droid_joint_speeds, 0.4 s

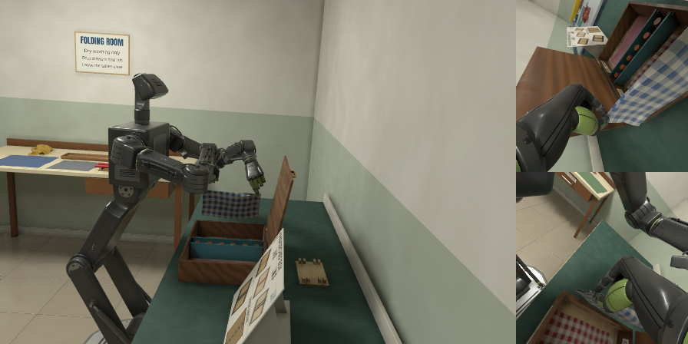R joints 79 21 -80 121 83 -63 1, 291 82 231, 1 1 -100, -13 99 0, 0, tips 15 29 124, 18 43 123, 6 45 63, -10 43 56, -22 42 51. L joints 58 38 -49 105 70 -71 -37, 520 106 230, 39 6 -92, -13 99 1, 0, tips 16 -41 123, 16 -56 124, 6 -45 62, -10 -43 56, -22 -42 51. Torso joints 476. Base. Camera 715 -1807 777, -10 97 -23, 99 12 6

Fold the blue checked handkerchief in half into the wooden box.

[0.00, -0.01, 0.00, -0.01, 0.00, 0.00, 0.01, 1.00, 0.000, 0.000, 0.000, 0.000, 0.000, 0.000, 0.000, 0.000, 0.000, 0.000, 0.000, 0.000, 0.000, 0.000, 0.000, -0.01, 0.01, 0.01, 0.01, 0.01, 0.00, -0.01, 1.00, 0.000, 0.000, 0.000, 0.000, 0.000, 0.000, 0.000, 0.000, 0.000, 0.000, 0.000, 0.000, 0.000, 0.000, 0.000, 0.000, 0.000, -0.002, -0.002]
